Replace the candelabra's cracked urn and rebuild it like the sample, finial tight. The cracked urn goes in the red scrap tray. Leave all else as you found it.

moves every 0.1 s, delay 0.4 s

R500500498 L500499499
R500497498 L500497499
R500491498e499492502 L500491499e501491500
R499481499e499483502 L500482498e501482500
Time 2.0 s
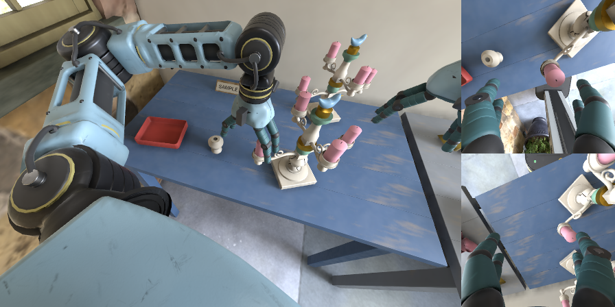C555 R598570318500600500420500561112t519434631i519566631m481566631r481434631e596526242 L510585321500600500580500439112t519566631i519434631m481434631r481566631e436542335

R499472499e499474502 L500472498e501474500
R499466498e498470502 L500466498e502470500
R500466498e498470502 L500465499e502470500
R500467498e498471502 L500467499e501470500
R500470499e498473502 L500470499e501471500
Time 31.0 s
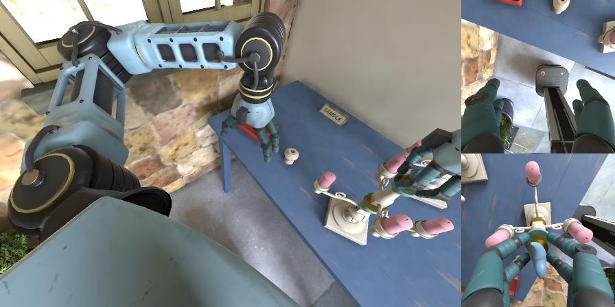C555 R596585294500600500446500416025t519479631i519520631m481521631r481480631e613533219 L510585321500600500580500439112t519566631i519434631m481434631r481566631e436542335

R500499499500576501500e497491501
R500499499500576501500
R500499499500576500500e496490501
R499499499500576500500
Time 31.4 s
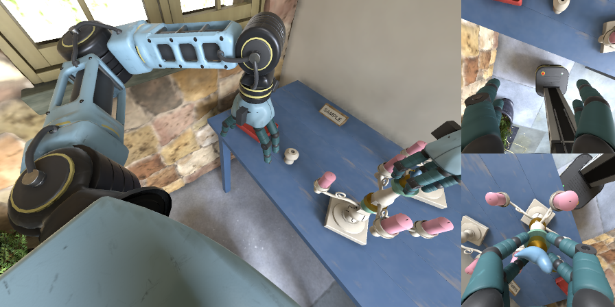C554 R596585294500600500400500498024t519479631i519520631m481521631r481480631e612531219 L510585321500600500580500439112t519566631i519434631m481434631r481566631e436542335

R499499499500576500500
R499499499500575500500e496491501
R500500499500575500500
R500500499500576500500
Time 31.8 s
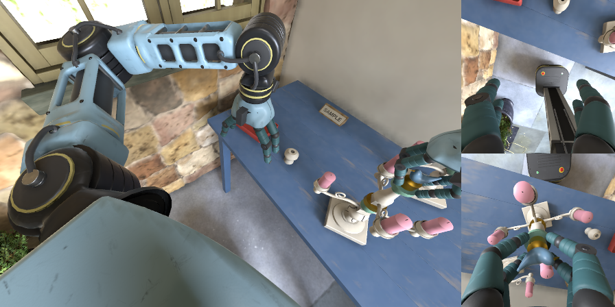C554 R596585294500600500433500575024t519479631i519520631m481521631r481480631e611528218 L510585321500600500580500439112t519566631i519434631m481434631r481566631e436542335

R500500499500576500500e496491501
R499499499501576500500
R500499498500576500500e495488500
R499499498500576500500
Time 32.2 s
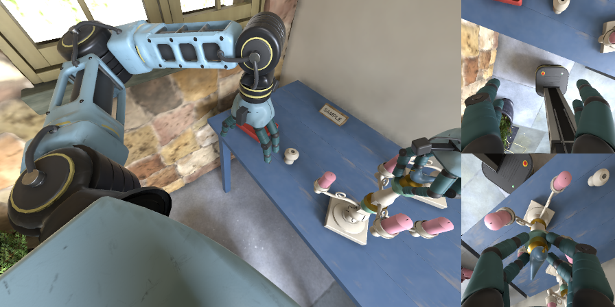C555 R596584294500600500513500599024t519479631i519520631m481521631r481480631e610525218 L510585321500600500580500439112t519566631i519434631m481434631r481566631e436542335

R499499498500576501500e494488501
R499499499501576500500
R500500499501576500500t500506500i500496500m500494500r500505500
R500500499500576500500t500510500m500490500e492488502
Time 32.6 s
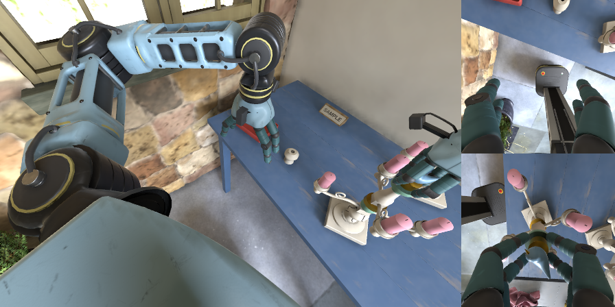C555 R596585294500600500578500563024t519479631i519520631m481521631r481480631e609522218 L510585321500600500580500439112t519566631i519434631m481434631r481566631e436542335

R500499499500572500500t500505500i500496500m500495500r500505500
R500499499500552500500t500505500i500496500m500495500r500505500
Ri500496500m500497500r500505500
Rt500501500i500496500m500499500
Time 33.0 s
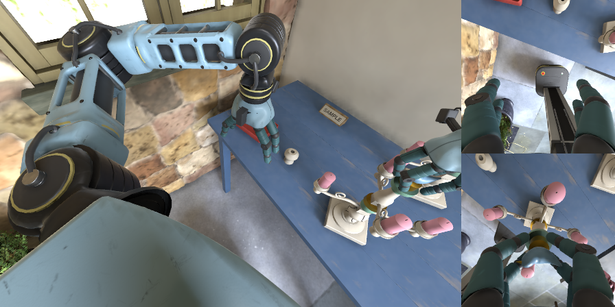C555 R596585294500600500596500471022t519481631i519519631m481519631r481480631e607519218 L510585321500600500580500439112t519566631i519434631m481434631r481566631e436542335

Rt500503498i500497499m500495498r500504498
Rt500509496i500490496m500487495r500510495
R499500499500500500500t500513494i500483492m500481491r500517492
R499499499t500511495i500485493m500483492r500514493
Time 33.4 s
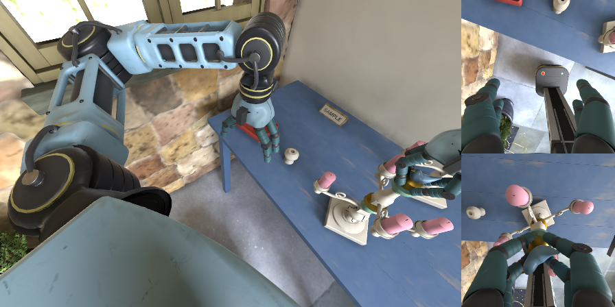C555 R596585294500600500561500421012t519487631i519515631m481514631r481486631e605515218 L510585321500600500580500439112t519566631i519434631m481434631r481566631e436542335

R499498499500487500500t499507497i500489495m500488494r500510495
R499498499500464500500t499506498m500489495r500509496e503505501
R499498499500443500500
R499498499500430500500
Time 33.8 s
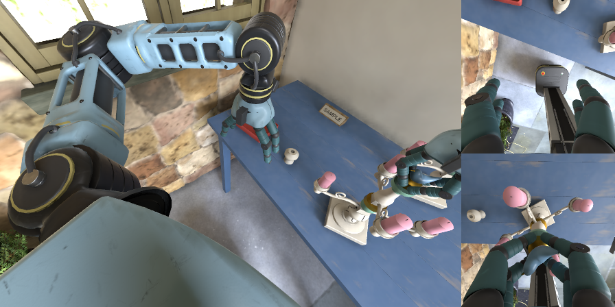C555 R596585294500600500557500418003t519491629i519510630m481509630r481492629e605515218 L510585321500600500580500439112t519566631i519434631m481434631r481566631e436542335

R499498499501426500500t499507497i500488495m500488494r500511495e506511500
R499498499501424500500m500487494r500512495
R499498499501424500500t499508497i500487494r500513494
R499498499500424499500t499507497r500512494e505511501
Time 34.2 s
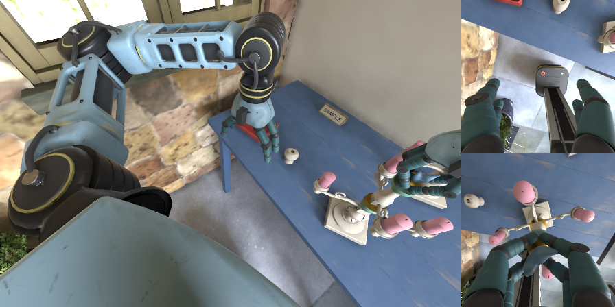C555 R596585294500600500579500439002t519492629i519510629m481508630r481492629e606517219 L510585321500600500580500439112t519566631i519434631m481434631r481566631e436542335

R499498499500424499500i500488495m500488494r500511495
R499498499500424499500t499505498i500490496m500490496r500509496e503508502
R499498500500424500500i500491496m500491496r500508496
R499498500500425500500t499504498i500492496m500492496r500507496
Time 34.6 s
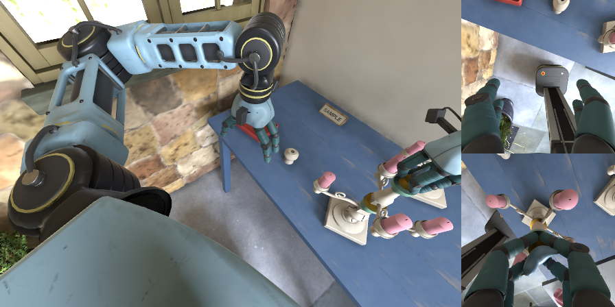C554 R596585294500600500600500509001t519493629i519510630m481508630r481492629e608521218 L510585321500600500580500439112t519566631i519434631m481434631r481566631e436542335

R498498499500425500500t499504498i500493497r500506497e503509502
R498498499500424500500t499503499m500493497
R498498499500424500500t499504498e502507502
R498498499500424500500t499505498i500492496m500491496r500508496
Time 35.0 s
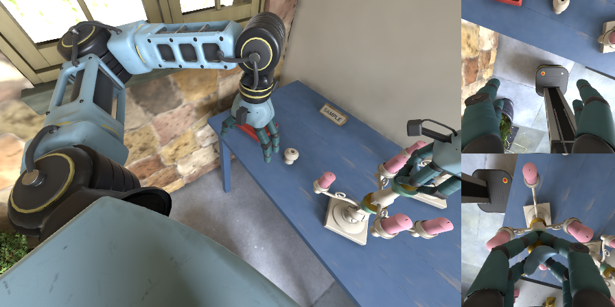C555 R596585293500600500558500581001t519493630i519510630m481508630r481492629e609524218 L510585321500600500580500439112t519566631i519434631m481434631r481566631e436542335

R498498499501424500500r500508497e502507502
R498498499501424500500
R498498499501424499500
R498498499500424499500e501506502
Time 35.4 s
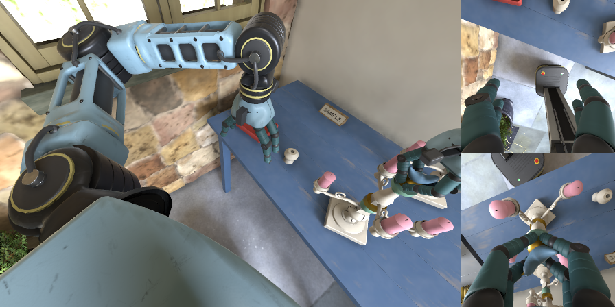C555 R596585293500600500466500594002t519492630i519510630m481508630r481491629e611527218 L510585321500600500580500439112t519566631i519434631m481434631r481566631e436542335

R498498499500424499500
R498498499500424500500
R499498499500424500500e501506502
R499498499500424500500
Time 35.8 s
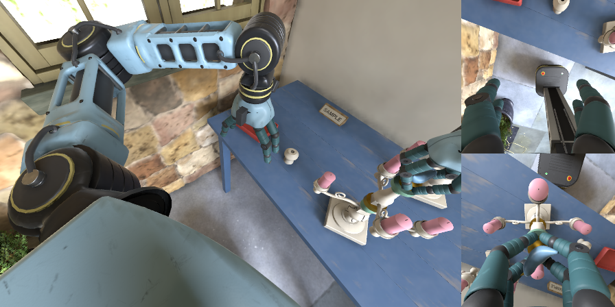C555 R596585294500600500407500536002t519492630i519510629m481508630r481491630e612530218 L510585321500600500580500439112t519566631i519434631m481434631r481566631e436542335

R499498499500424499500t499503498i500494497m500494497r500506497
R499498499500424499500t499497500i500500499m500501499r500499499e501505502
R499498499500437500500t499490501i500507501m500509501r500491501
R499498499500460500500t499489502i500510502m500512502r500489502
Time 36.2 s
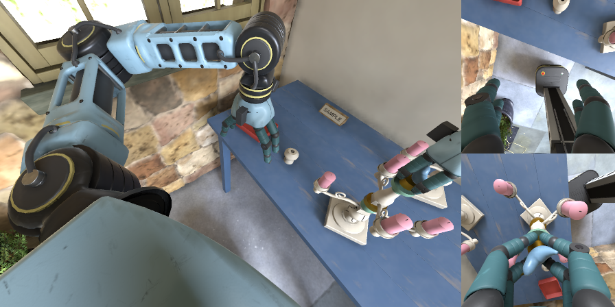C555 R595585294500600500412500452002t519492630i519510629m481508630r481491630e612532218 L510585321500600500580500439112t519566631i519434631m481434631r481566631e436541335

Rt500489502i500510502m500512502r500489502
Rm500509501
Rt500498500i500502500m500503500r500498500
Rt500501500
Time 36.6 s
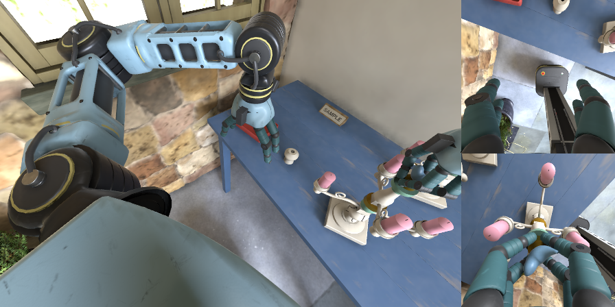C555 R596585294500600500477500403007t519489630i519512630m481510630r481489630e613534219 L510585321500600500580500439112t519566631i519434631m481434631r481566631e436542335

Rm500499500
hold
R499500498501513500500
R499500498501537500500e499496499
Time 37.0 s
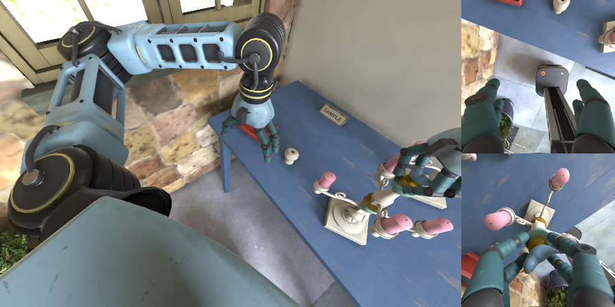C555 R596584294500600500493500400026t519479632i519521631m481521632r481479631e613535219 L510585321500600500580500439112t519566631i519434631m481434631r481566631e436542335

R499500498500559500500
R500499499500573500500
R500499499500577501500e498493501
R499499499500579501500
R499500499500579501500
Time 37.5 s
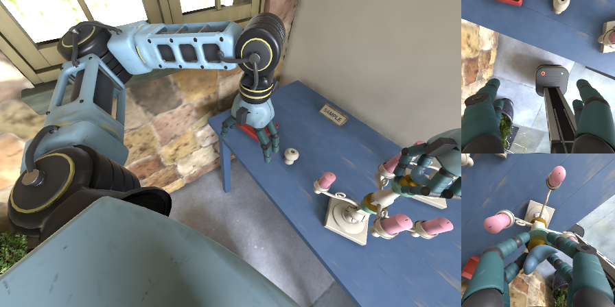C555 R596585294500600500486500401024t519480632i519520631m481521631r481480631e613534219 L510585321500600500580500439112t519566631i519434631m481434631r481566631e436542335

R499500499500579500500e497492502
R500500499500579500500
R500499499500579500500
R500499499500579501500e497492501
